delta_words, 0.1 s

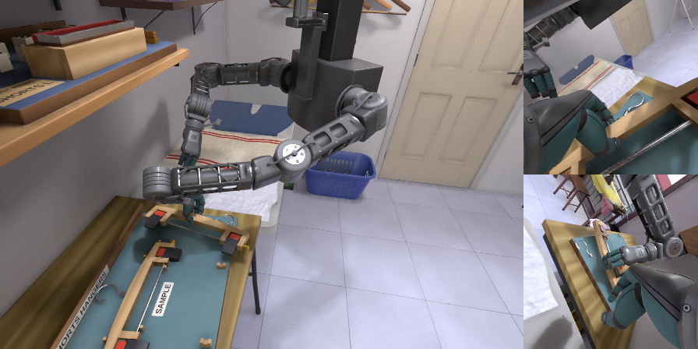R -241 563 854, -39 92 -4, 20 4 -98, 11, tips 15 29 124, 15 65 125, 7 44 74, -10 40 66. L -185 630 681, 4 100 0, -35 1 -94, 23, tips 15 -27 124, 21 -65 125, 4 -65 125, -12 -64 121. Base. Camera 1500, 2 56 83, 100 -4 0

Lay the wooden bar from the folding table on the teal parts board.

R right 0 close 1t500500500i500500499m500500500r500500500 L left 5 down 7 tipnear 1 ccw 1 close 15t501465485i499519493m500508497r501504499 B500500500
